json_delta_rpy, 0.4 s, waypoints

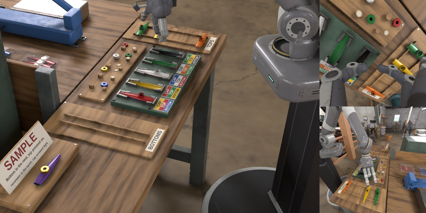R 400 -411 61, 0 -5 -100, 4 -100 5, 24, tips 0 -25 158, 30 124 157, 0 22 160, -30 124 157. Base. Camera 790 1213 976, -19 -78 -60, -97 23 1

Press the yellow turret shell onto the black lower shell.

{"arm": {"position": {"x": -29.2, "y": -101.0, "z": -5.0}, "rotation": {"roll": 0.1, "pitch": -0.4, "yaw": -29.2}, "thumb": {"thumb_x": 0.0, "thumb_y": 0.8, "thumb_z": -0.3}, "index": {"index_x": 0.0, "index_y": 0.8, "index_z": -0.1}, "middle": {"middle_x": 0.0, "middle_y": 0.1, "middle_z": -0.1}, "ring": {"ring_x": 0.0, "ring_y": -0.1, "ring_z": 0.0}}}
